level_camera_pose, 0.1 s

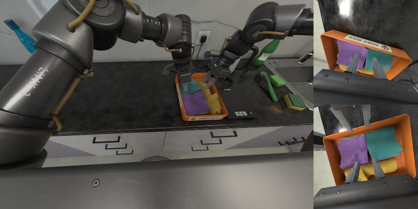R 261 403 405, -28 96 -7, -6 6 100, 37. L 150 416 400, 26 96 -5, -7 7 99, 38. Base. Head -3 56. Camera 521, 0 83 56, 100 0 0
R565601351472596493494506600037 L538604350526596495493507599038 B500500500 E500500

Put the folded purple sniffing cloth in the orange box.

R565600351473596493494505600037 L537603350526596496492507599038
